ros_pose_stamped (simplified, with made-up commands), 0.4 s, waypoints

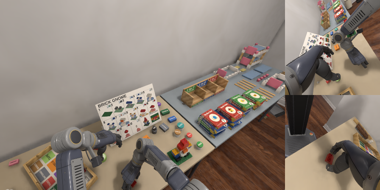R 377 -1 24, 0 0 -100, -64 77 0, 48, tips 15 15 125, 24 78 125, 7 78 125, -10 40 66, -21 39 59. L 440 80 265, 0 0 -100, -62 79 0, 75, tips 15 -2 124, 24 -92 125, 6 -92 125, -10 -41 66, -21 -40 59. Base. Camera 117 -13 853, 75 -12 -65, -15 -99 0
right_pose: {position: {x: 0.3774, y: -0.0012, z: 0.0239}, orientation: {x: 0.340, y: -0.940, z: 0.000, w: 0.002}}
right_gripper: {position: 0.0477}
right_thumb: {thumb_x: 0.0148, thumb_y: 0.0151, thumb_z: 0.1248}
right_index: {index_x: 0.0237, index_y: 0.0777, index_z: 0.1253}
right_middle: {middle_x: 0.0067, middle_y: 0.0779, middle_z: 0.1252}
right_ring: {ring_x: -0.0097, ring_y: 0.0402, ring_z: 0.0658}
right_little: {little_x: -0.0214, little_y: 0.0394, little_z: 0.0594}
left_pose: {position: {x: 0.4396, y: 0.0798, z: 0.2651}, orientation: {x: 0.328, y: -0.945, z: -0.001, w: 0.001}}
left_gripper: {position: 0.0751}
left_thumb: {thumb_x: 0.0148, thumb_y: -0.0015, thumb_z: 0.1239}
left_index: {index_x: 0.0239, index_y: -0.0916, index_z: 0.1251}
left_middle: {middle_x: 0.0065, middle_y: -0.0917, middle_z: 0.1251}
left_ring: {ring_x: -0.0101, ring_y: -0.0407, ring_z: 0.0658}
left_little: {little_x: -0.0213, little_y: -0.0395, little_z: 0.0593}
base: {forward: 0.0000, left: 0.0000, turn_left: 0.000}

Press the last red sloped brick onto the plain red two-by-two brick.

right_pose: {position: {x: 0.3769, y: -0.0015, z: 0.0174}, orientation: {x: 0.340, y: -0.940, z: 0.001, w: 0.001}}
right_gripper: {position: 0.0479}
right_thumb: {thumb_x: 0.0149, thumb_y: 0.0152, thumb_z: 0.1248}
right_middle: {middle_x: 0.0066, middle_y: 0.0776, middle_z: 0.1247}
right_little: {little_x: -0.0214, little_y: 0.0394, little_z: 0.0592}
left_pose: {position: {x: 0.4396, y: 0.0800, z: 0.2650}, orientation: {x: 0.328, y: -0.945, z: -0.001, w: 0.001}}
left_gripper: {position: 0.0749}
left_thumb: {thumb_x: 0.0149, thumb_y: -0.0017, thumb_z: 0.1240}
left_index: {index_x: 0.0239, index_y: -0.0914, index_z: 0.1251}
left_little: {little_x: -0.0214, little_y: -0.0396, little_z: 0.0586}
base: {forward: 0.0001, left: 0.0000, turn_left: 0.000}
